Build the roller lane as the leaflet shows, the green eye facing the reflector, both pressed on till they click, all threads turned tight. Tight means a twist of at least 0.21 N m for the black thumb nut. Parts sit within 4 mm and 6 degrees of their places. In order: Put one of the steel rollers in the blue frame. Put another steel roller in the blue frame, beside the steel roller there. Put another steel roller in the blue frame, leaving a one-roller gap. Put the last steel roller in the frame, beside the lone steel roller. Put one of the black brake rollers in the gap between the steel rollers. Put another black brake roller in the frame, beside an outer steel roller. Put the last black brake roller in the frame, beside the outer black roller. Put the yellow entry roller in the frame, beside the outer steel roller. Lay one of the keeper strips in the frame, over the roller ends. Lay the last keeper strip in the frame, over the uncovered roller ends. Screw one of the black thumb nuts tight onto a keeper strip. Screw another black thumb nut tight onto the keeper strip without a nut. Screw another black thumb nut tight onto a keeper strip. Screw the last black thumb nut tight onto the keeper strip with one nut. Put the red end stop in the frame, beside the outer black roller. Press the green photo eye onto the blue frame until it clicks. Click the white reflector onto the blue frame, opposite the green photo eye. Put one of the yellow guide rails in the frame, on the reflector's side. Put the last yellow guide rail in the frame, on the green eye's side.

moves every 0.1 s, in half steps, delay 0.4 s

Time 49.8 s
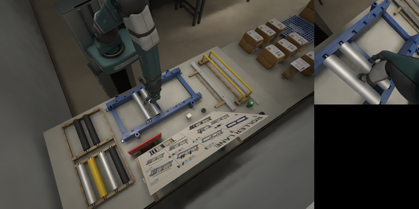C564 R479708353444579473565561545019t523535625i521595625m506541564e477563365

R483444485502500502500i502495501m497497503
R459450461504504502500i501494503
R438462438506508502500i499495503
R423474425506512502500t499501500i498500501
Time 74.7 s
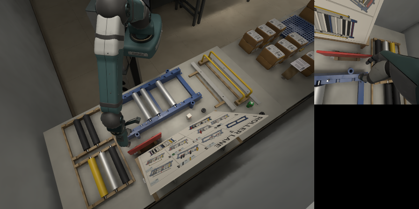C564 R455691298513587548479550416017t520536625i521596625m505540564e462574365

R438522425486562492500
R438526428486560492500
R445530435489554492500
R456532447490544493500
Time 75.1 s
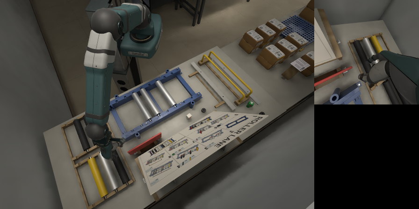C564 R443695282535589530445546430017t520536625i521596625m505540564e455585360

R474530467493526495500
R489526488496510499500
hold
R500506500
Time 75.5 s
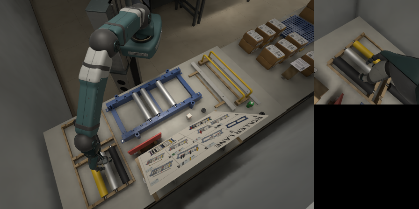C564 R431701267548587505424545454017t520536625i521596625m505540564e450600355

hold
hold
R497518498
R493538495
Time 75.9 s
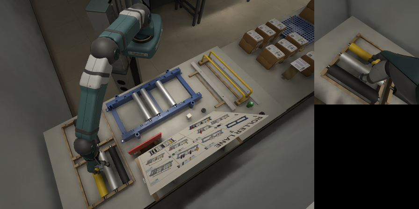C564 R430704266549587503423545455017t520536625i521596625m505540564e449603354

R495552497
R500552497500502500500
R503540502
R503524502500500500500i501501500
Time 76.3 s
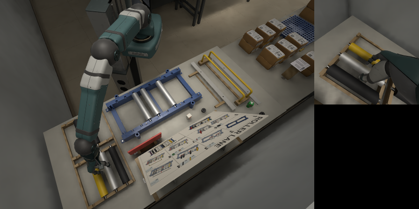C564 R430708265548587503423544455017t520536625i521596625m505540564e449607354

R502512501i501505500
Ri501507499
Ri501508498
Ri501508497m500501500
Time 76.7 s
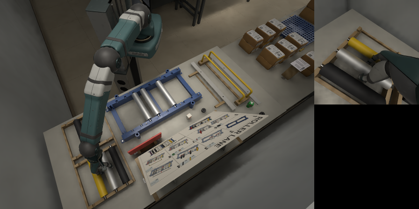C564 R430716265549587503423545455016t520536625i521593626m505540564e448613353

Ri500508496m500501499
hold
Ri499510496
Ri499513497
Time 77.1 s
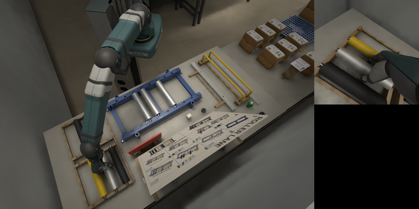C564 R430716265548587503423544455017t520536625i522595626m505540564e448613353

Ri499512498m500499501
Rt501512496i499507500m500498502
Rt502518493i499505499
hold
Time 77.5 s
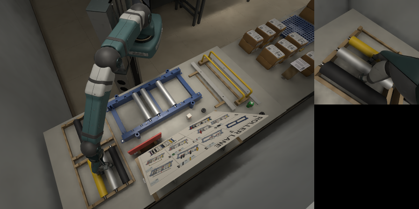C564 R431716265548588503423544454016t520536625i521594625m505541563e449613353

Rt502519491m500501500
Rt502522489i500506499m500502499
Rt503521489m500503497
Rt504521489m500502496
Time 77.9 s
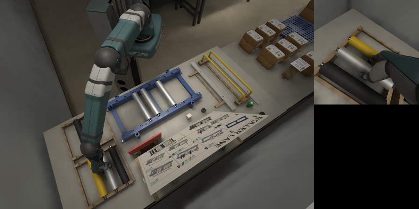C564 R431716265548588503423544454008t521543623i521595625m505539565e449613353

hold
Rt505520490i499504500m500498498
hold
hold
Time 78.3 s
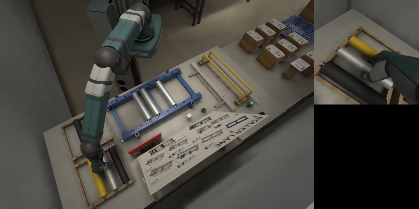C564 R431716266548587503423544454010t521545622i521598625m505542563e449613353

Rm500499503
Rt505519490i499503499m500500506
Rt502494502i501499500m500500508
Rt502475505i502500499m500502507
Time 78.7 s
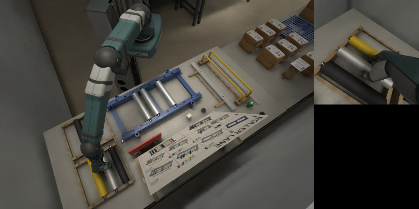C564 R431716266548587503423544454009t522546622i520600626m505540561e449613353

Rt502469505m500502503
Rt499477503m500502497
Rt498498500m501501493
Rt495508498m500499495
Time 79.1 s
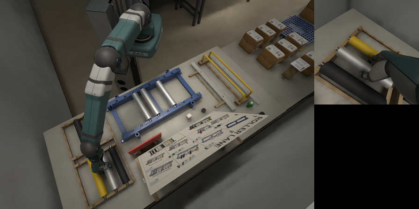C564 R430716265548587503423544455015t524538624i521596626m505540569e448613353

Rt494516496
Rt496515496
Rt501504499
Rt503496501
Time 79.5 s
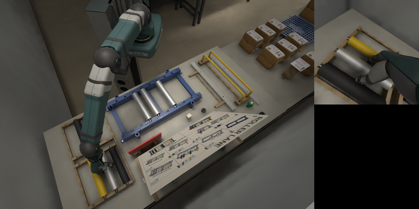C564 R430716265548587503423544455025t523528626i521594626m506542564e448613353

Rt505490503
Rt502495502
Rt500499501
hold
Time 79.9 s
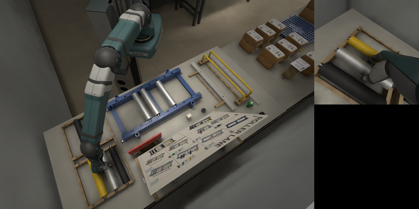C564 R430716265548587503423544455015t520538624i521595626m505541564e448613353

hold
hold
hold
R500476497
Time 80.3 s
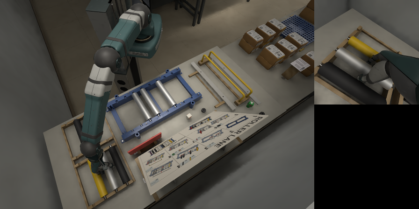C564 R430716265548587503423544455020t522533626i521595626m505541564e448613353

R500450497
R500430497
R502434501
Rt499502499
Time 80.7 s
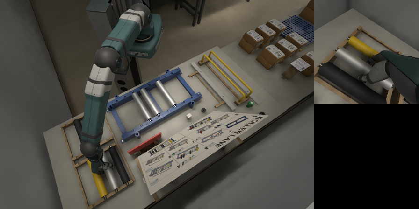C564 R430715265548587503423544455020t522533626i522596626m505541564e448612353

R503494500
R501506498t498502499
hold
hold
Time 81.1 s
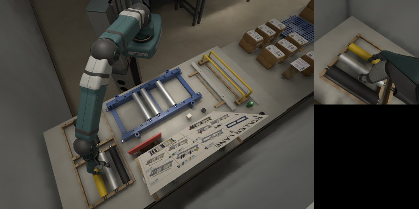C564 R430703265549587503423545455022t522534626i522601624m505541564e449604354

hold
hold
hold
hold
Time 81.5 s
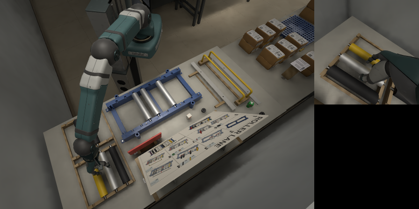C564 R430704265549587503423545455020t520536625i522601624m505541564e449604354

hold
hold
hold
hold
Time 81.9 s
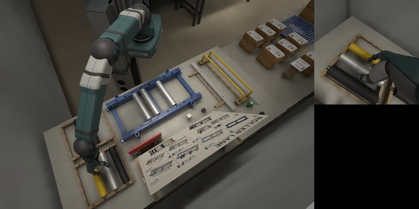C564 R430704265549587503423545455020t520536625i522601624m505541564e449604354

hold
hold
hold
hold
